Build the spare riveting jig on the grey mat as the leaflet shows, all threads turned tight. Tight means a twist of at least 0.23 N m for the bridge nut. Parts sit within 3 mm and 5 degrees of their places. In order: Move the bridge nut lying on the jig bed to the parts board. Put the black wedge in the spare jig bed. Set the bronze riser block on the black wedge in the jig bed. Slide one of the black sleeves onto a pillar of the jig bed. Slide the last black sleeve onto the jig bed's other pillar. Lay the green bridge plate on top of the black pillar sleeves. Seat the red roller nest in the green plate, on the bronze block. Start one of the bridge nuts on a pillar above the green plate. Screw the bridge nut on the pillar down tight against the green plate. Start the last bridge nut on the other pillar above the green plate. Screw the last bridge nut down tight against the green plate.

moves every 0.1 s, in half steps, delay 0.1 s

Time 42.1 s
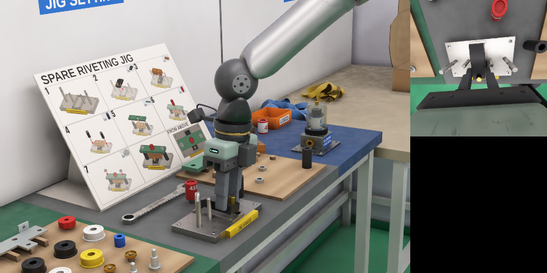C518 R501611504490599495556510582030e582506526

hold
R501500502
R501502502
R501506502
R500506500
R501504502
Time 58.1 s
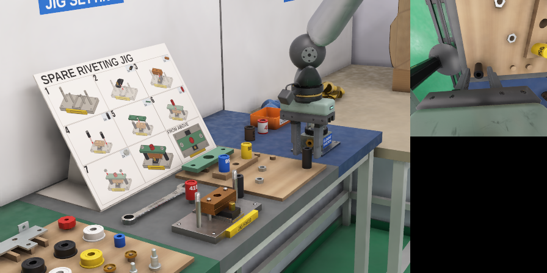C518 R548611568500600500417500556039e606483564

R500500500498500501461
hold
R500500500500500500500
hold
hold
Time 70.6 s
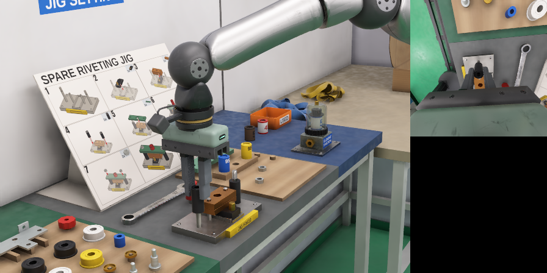C518 R488604495500600500417500556021e569524529

R500528500
R500516500
hold
hold
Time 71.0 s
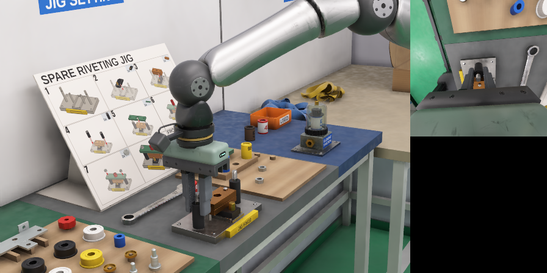C518 R488609495500600500417500556021e568526529

R500502500500500500512
hold
hold
hold
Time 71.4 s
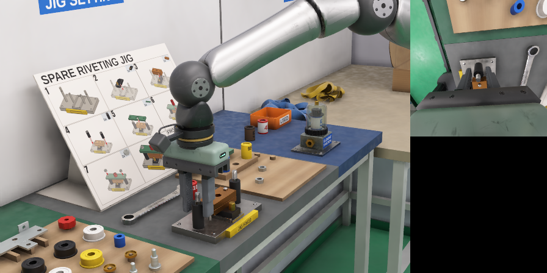C518 R488609495500600500417500556033e568526529

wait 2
R500486500
R500470500
R501444502
R501428508
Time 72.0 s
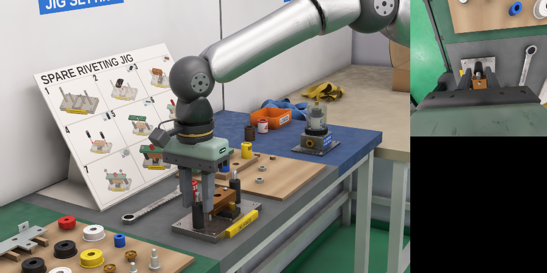C518 R488605495500600500417500556033e570523529

R500428528
R501444551
R504468578
R506490595
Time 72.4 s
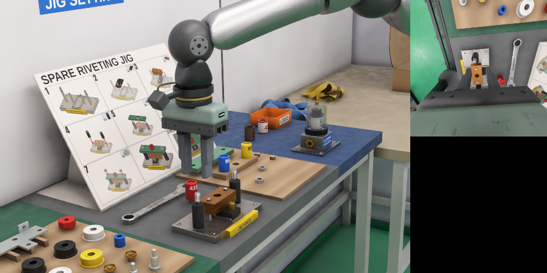C518 R488592501499600500417500556033e572517533

R505506604
R505516604
R505518604
R506518601502500499529
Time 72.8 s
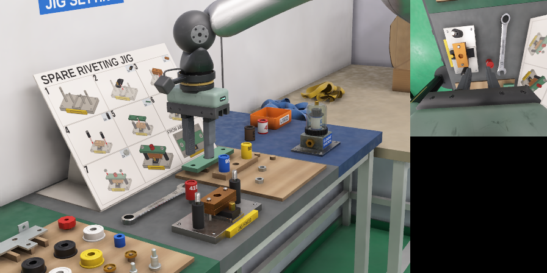C518 R489592523500600500417500556033e574510544

R505518604
R505520604
R505520604
R506518601
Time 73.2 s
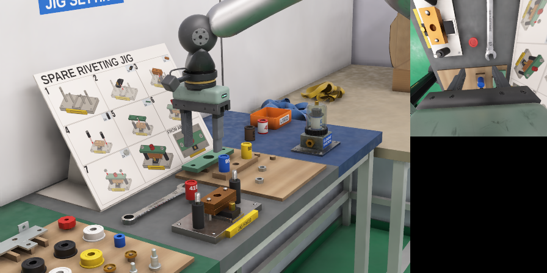C518 R491596546500600500417500556062e576508555

R507518603
R504520600e499510539
R505530587
R504540568
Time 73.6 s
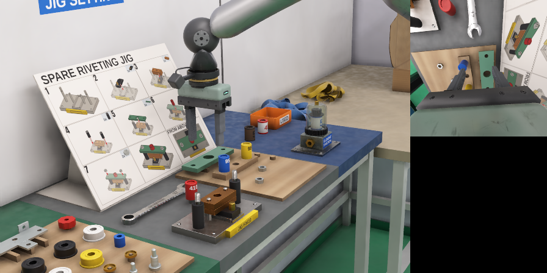C518 R492600568500600500417500556062e576509565

R503538540
R500530515
R501518502
hold
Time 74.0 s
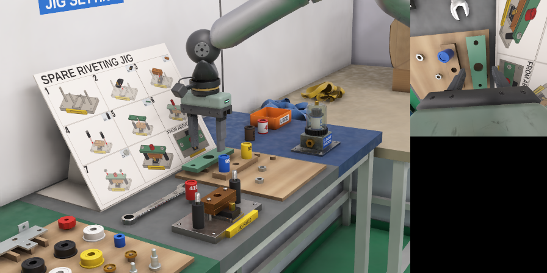C518 R492608578500600500417500556062e575512570

hold
hold
hold
R501508497499500498500
R501516497
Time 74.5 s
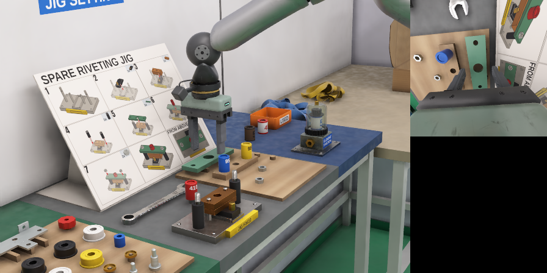C518 R492609578500600500417500556062e574512570

R500522500
R502524499
R502520499
R500512500
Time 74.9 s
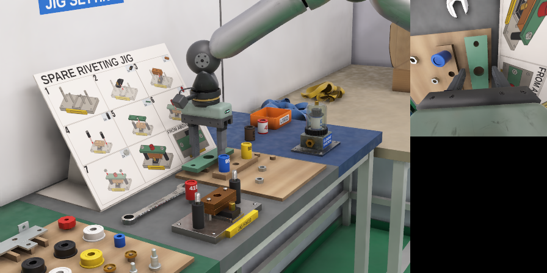C518 R493614578501600500417501556062e573515570

hold
hold
R500498500500500500460
R500500500500500500460
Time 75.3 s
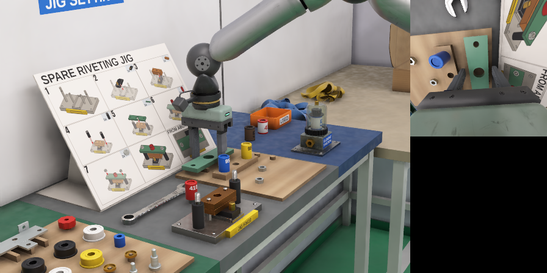C518 R493615578501600500417501556057e573515570

R500500500500500500460
R500500500500500500490
R500500500500500500490
R500500500500500500490
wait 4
R499486498
R499470496
R499444481
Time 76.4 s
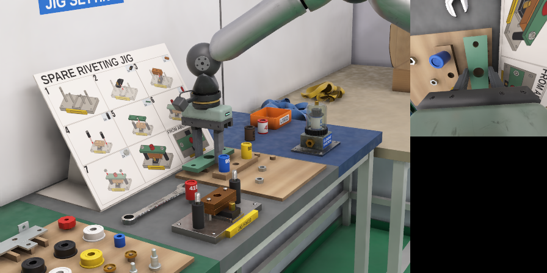C518 R493613578501600500417501556044e573514570

R503428464
R503430438
R506444418
R505462405
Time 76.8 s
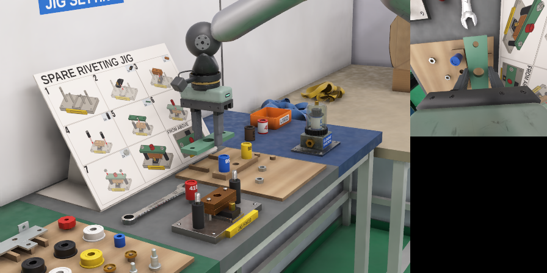C518 R493601570500600500417500556044e577508566

R505474401
R506488398
R508492397
R506494398
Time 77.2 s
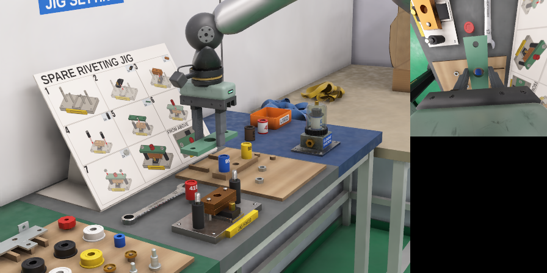C518 R494595548501600500417500556044e578505556

R506496398
R506498396
R506496398
R506496407
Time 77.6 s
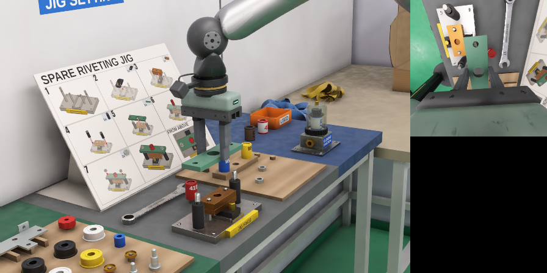C518 R496595525501600500417501556044e578506546

R505500422498498501500
R504506451
R503512475
R501510491
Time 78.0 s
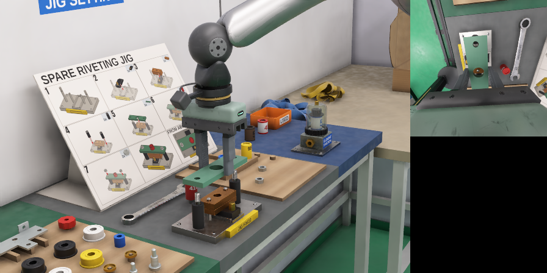C518 R497596509501600500417501556044e577508538

R499504498
hold
R501498502
hold
hold
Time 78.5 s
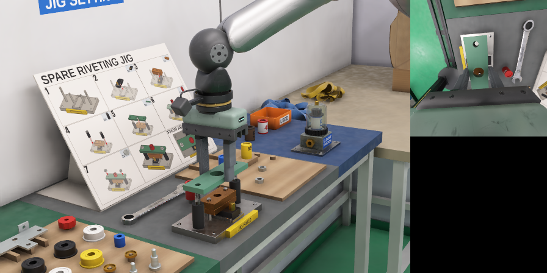C518 R497598507501600499417501556044e577509538

hold
R498500501502502499500
R498502501503502501500
R500504500
R501502502
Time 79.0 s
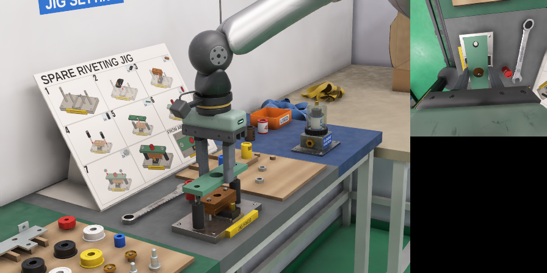C518 R497599508500600501417500556044e576509537

R500504500
R500504500
R500502500
hold
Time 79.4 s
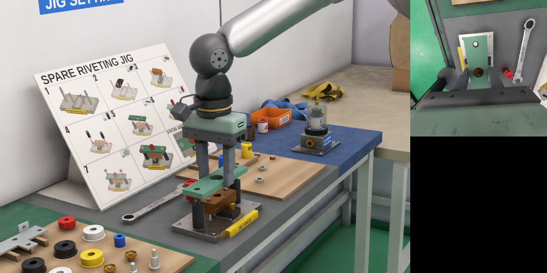C518 R497600508500600501417500556044e576510537

hold
R500510500
R500522500
R500520500
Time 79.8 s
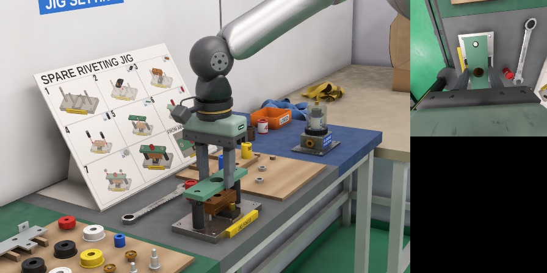C518 R497603508500600500417500556044e575511537

R500508500
R501502502
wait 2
R500500500
R500502500500502500512
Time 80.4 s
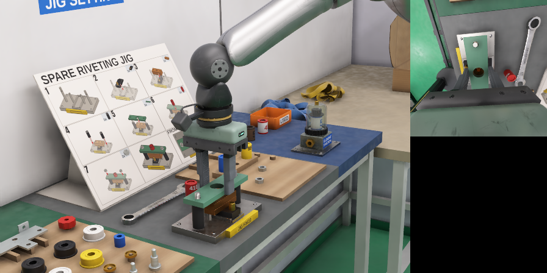C518 R497604508500600500417500556044e575511537

hold
R500502500500500500500
hold
hold
hold
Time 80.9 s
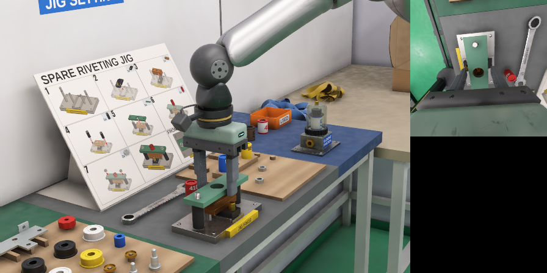C518 R497604508500600500418500557056e575511537

R500486500
R499472503
R490464517
R479468534
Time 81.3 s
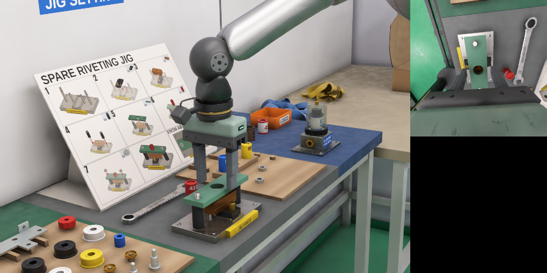C518 R496600508500600500418500557056e576510537

R464482560
R454498579500500500486
R454518579
R463530562498498501500
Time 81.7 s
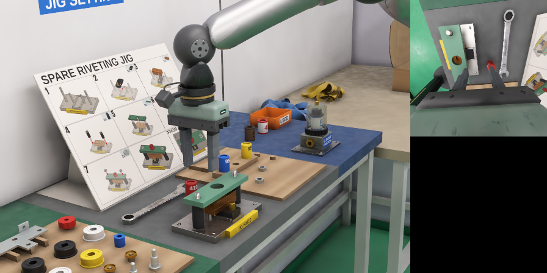C518 R488598522500600500418500557042e573513543

R477534535
R491530515
R498518501
hold
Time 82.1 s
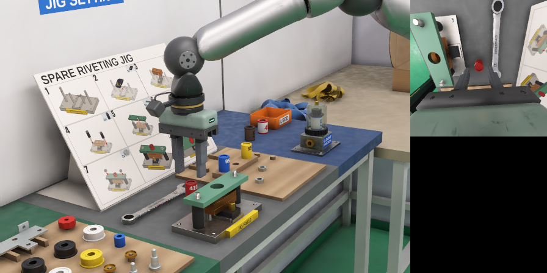C518 R484604529500600499417500556042e569519547

hold
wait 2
R501508502
R501518502
R499526503502502499500
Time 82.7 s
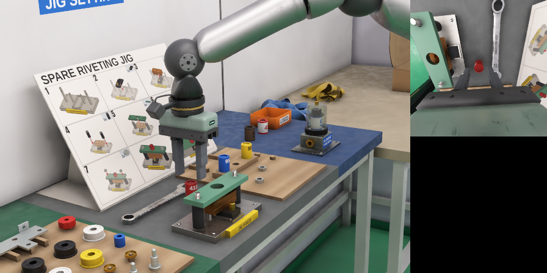C518 R484605529500600500417500556042e568519547

R499528503
R500520500
R500512500
hold
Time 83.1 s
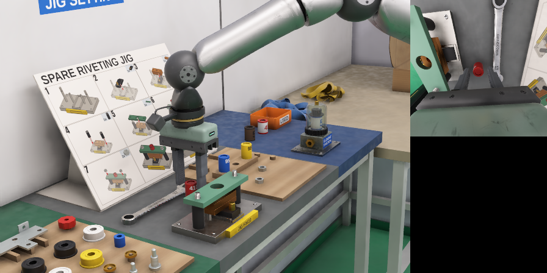C518 R484611529500600500418500557042e567522546

hold
R502500499500500500460
R502500499500500500460
R500500500500500500467
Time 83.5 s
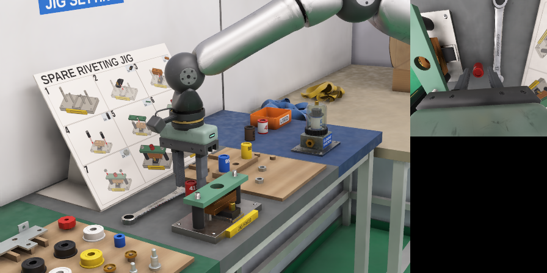C518 R484611529500600500418500557033e567522546

hold
hold
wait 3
R500486500
R503468497
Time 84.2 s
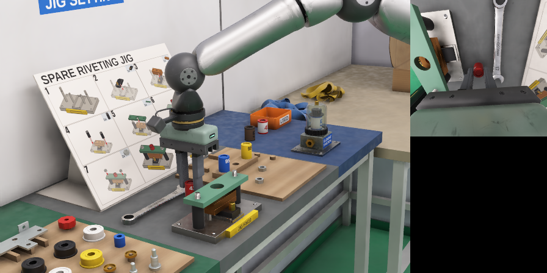C518 R484611529500600500418500557023e567522546

R507440486
R515422472
R529420454
R539432437
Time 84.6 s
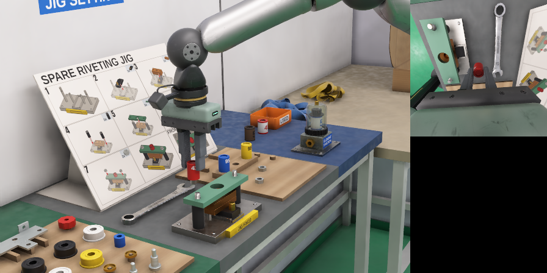C518 R486597525500600500418500557023e571516545

R543450429
R541468432
R529498449e518482471
R518524469e507496480
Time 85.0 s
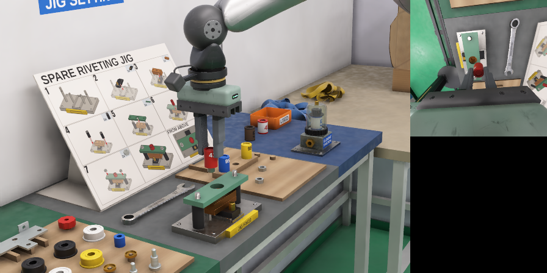C518 R495588510500600500418500557023e578507540

R507538486
R501534497
R500520500
R500508500
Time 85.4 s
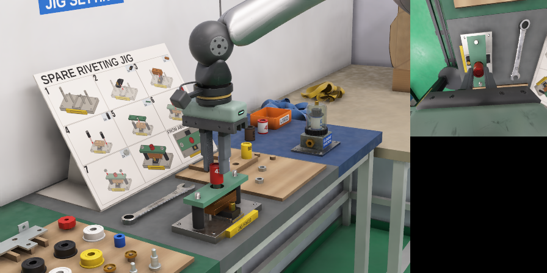C518 R497595508500600500418500557023e578508537

hold
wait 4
R500502500
R500504500498498501500
R500506500
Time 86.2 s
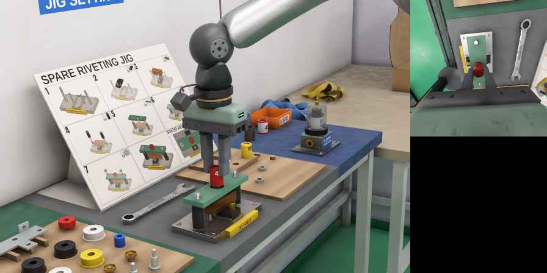C518 R497596508500600500418500557023e577508537

R501506502
R500508500
R500506500
R500504500
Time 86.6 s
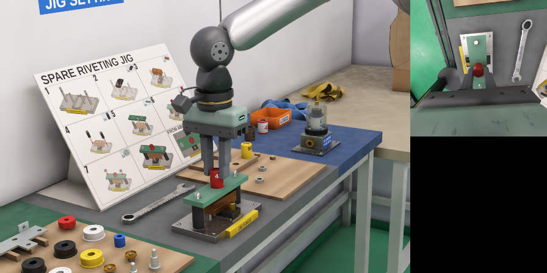C518 R497597508500600500417500556023e577508537

hold
hold
hold
R500510500
R500520500
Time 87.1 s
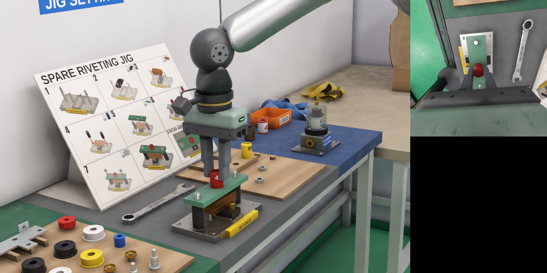C518 R497598508500600500417500556023e577509537

R500520500
R500512500
hold
hold
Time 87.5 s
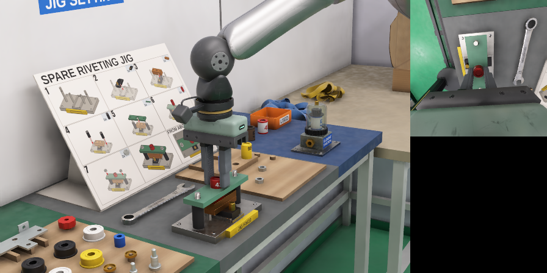C518 R497601508500600500417500556023e576510537

R500502500500500500512
hold
hold
hold
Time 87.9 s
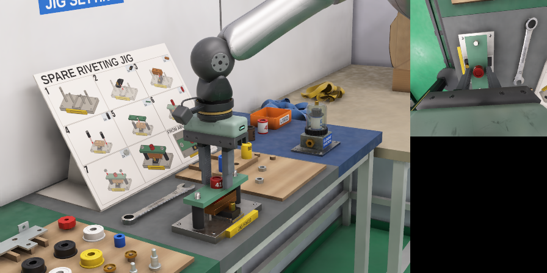C518 R497602508500600500417500556035e576510537

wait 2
R500488500
R500472500
R501454504500496500500
R507448512500488500500
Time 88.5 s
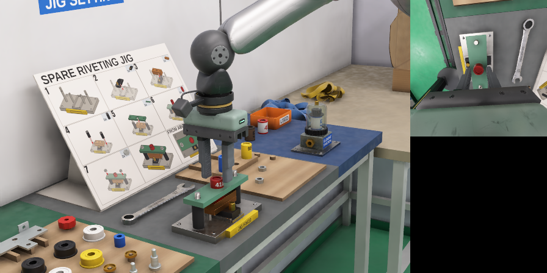C518 R497597508500600500417500556035e577508537

R517462532500470500500
R527484552502450499500
R538508567502434499500
R544526577500424500500
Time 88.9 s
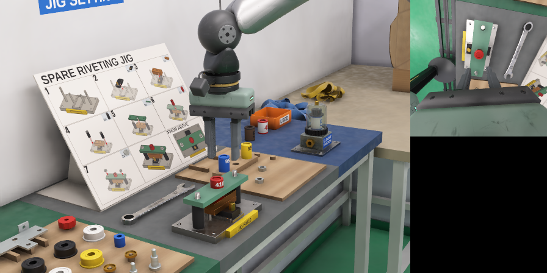C518 R501591516500600500405500530035e581502543

R546534583499420498500
R546536583499418498500
R546538581500418500500
R543540580500420500500
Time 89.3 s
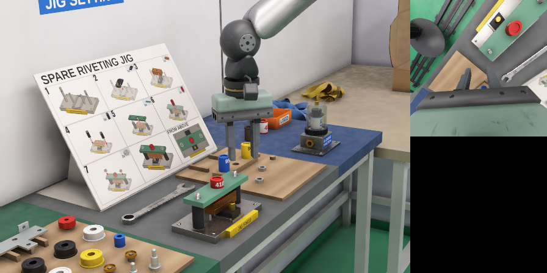C518 R512599534500600500405500469035e586496556

R538546567500432500500
R530552553500448500500
R516546530500468500500
R507532512
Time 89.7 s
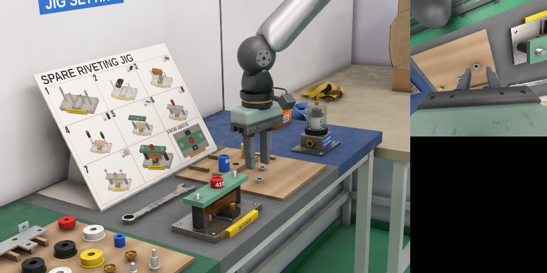C518 R519609548500600500429500430035e589495568

R501516502
R500504500502500499500
hold
hold
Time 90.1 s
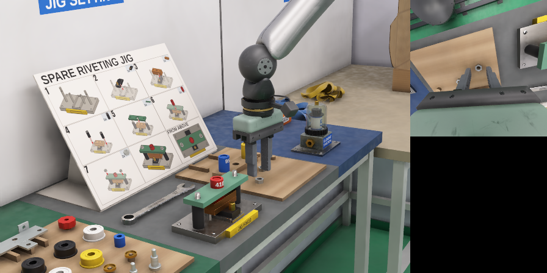C518 R519612548500600500431500428035e587497569

R500500500
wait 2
R500508500498504501500
R500516500498506501500
R500520500500506500500
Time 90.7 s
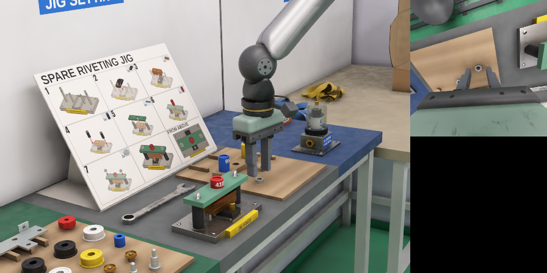C518 R519613548500600500430500429035e587497569

R502520499500504500500
R502516499
R501510502
hold
